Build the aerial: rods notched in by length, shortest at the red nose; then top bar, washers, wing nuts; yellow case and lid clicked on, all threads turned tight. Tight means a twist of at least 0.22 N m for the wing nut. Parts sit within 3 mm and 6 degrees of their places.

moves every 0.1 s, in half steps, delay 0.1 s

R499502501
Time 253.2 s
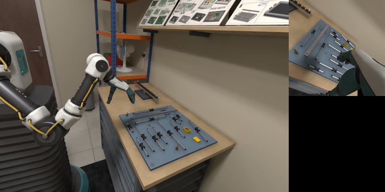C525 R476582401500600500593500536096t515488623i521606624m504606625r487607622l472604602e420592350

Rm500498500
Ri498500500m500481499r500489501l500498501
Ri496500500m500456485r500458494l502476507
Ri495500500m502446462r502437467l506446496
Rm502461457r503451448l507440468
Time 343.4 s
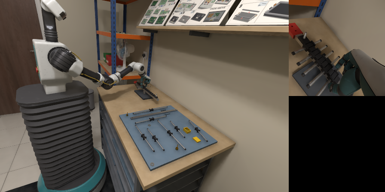C525 R509617552498600500567501574027t515518624i515576625m507543569r490541560l478540554e434591485

R498500496m499501504r500499505l501499504
Rr500500502
Rr500500502l500501503
R498500496l500500501
Rl500500501
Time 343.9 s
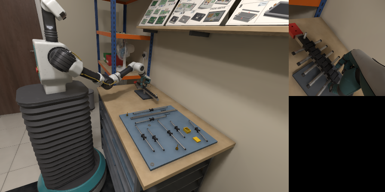C525 R509617552498600500567501574027t515517624i515576625m506544574r490540566l479539559e434591485

hold
R498492496
R500478494500502500500
R508462477500508500500
R518456448500518500500
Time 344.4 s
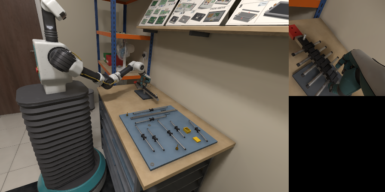C525 R509614552498600500568501573027t515517624i515576625m506544574r490540566l479539560e434590485

R528462420500526500500
R536478403500532500500
R540492395500534500500
R543498392500536500500
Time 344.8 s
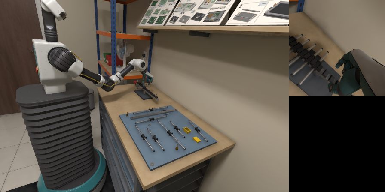C525 R515607536499600500580501559027t515517624i515576625m506544574r490540566l479539560e436593481

R543498392500538500500
R542498394499536501500
R540500392499536501500
R542498394500536500500
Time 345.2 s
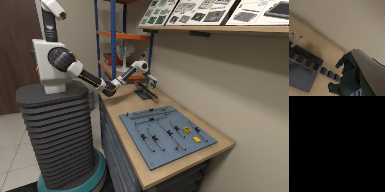C525 R523607515499600500593501537027t515517624i515576625m506544574r490540566l479539560e441598471

R542500391499538499500
R543498392499536499500
R540500392500536500500
R540500392500536500500
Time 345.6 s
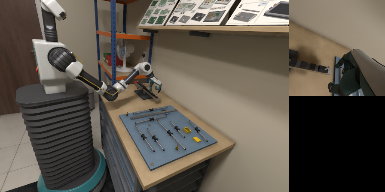C525 R531606494499600500599501512027t515517624i515576625m506544574r490540566l479539560e447601460

R540500392500536500500
R542500394500536500500
R542500394500536500500
R540500392500536500500
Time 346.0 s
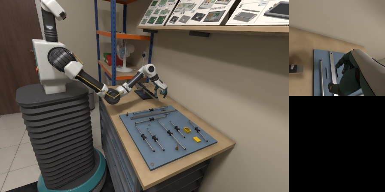C525 R540606473499600501599501487027t515517624i515576625m506544574r490540566l479539560e454601446

R540498392499536499500
R542500394499538499500
R542500394500536500500
R542500394500536500500
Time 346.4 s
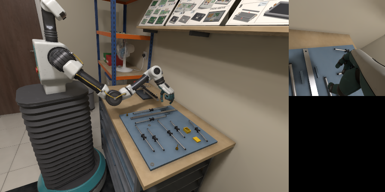C525 R548605452500600501592500462027t515517624i515576625m506544574r490540566l479539560e459597434

R540500392500536500500
R540500395499536499500
R539510397499536499500
R538528401499536499500
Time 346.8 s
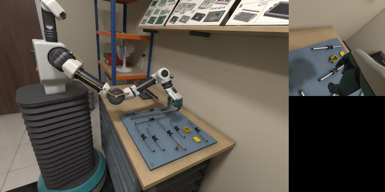C525 R556605431500600500580500440027t515517624i515576625m506544574r490540566l479539560e464591426

R530550418500534500500
R519570444500530500500
R509572473499522499500
R503556491499514499500
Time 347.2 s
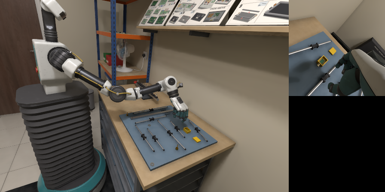C525 R562615416499600501564501424027t515517624i515576625m506544574r490540566l479539560e467586424

R500534497
R499516499
hold
hold
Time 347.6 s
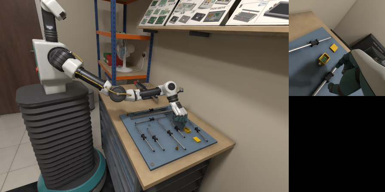C525 R562621416500600500561500421027t515517624i515576625m506544574r490540566l479539560e467586426

hold
hold
R501504499
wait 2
R499502499
hold
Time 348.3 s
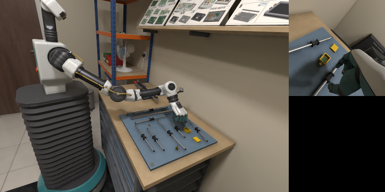C525 R562621416500600500561500421027t515517624i515576625m506544574r490540566l479539560e467586426

hold
R500520494
R500536492500502500500
R498542493
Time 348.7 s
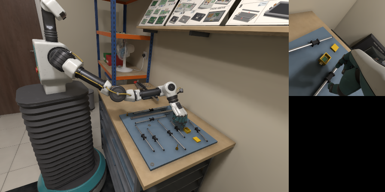C525 R562623416500600500561500421027t515517624i515576625m506544574r490540566l479539560e467586427

R498534496
R500520497
hold
R500502497
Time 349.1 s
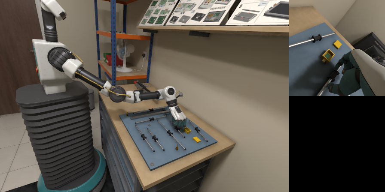C525 R562628416500600500561500420027t515517624i515576625m506544574r490540566l479539560e466587427

hold
hold
Rt500505500i500495500
R498504496
Rt500505500i500495500
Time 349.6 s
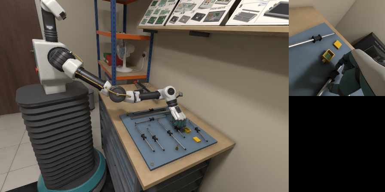C525 R562628416500600500561500420026t515518624i515575625m506544574r490540566l479539560e466587427

R500504497t500504500i500495500
Rt500504500i500495500
Rt500504500i500495500
Rt500501500i500498500
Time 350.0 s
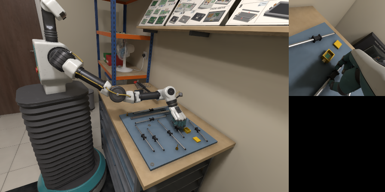C525 R562629416500600500560500420018t515524624i515569626m506544574r490540566l479539560e466587427

Rt500504499i500494498m500500499r500500499l500500499
Rt501509498i501490497m500500497r500500497l501500498
Rt501512497i501488497l501500497
Rm500500497r500500497
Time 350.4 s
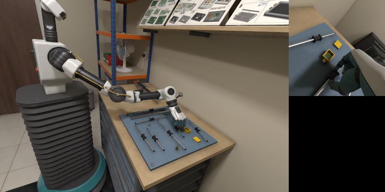C525 R562629416500600500561500420016t515524624i515567625m506544572r490540564l479539558e466587427

R498498496t500508498i501492498m500500497r500500497l501500497
R498488496500498500500t500506499i501494499m500500497r500500497
R498472496500496500500m500500497r500500497l500501498
R500454497500492500500m500500497
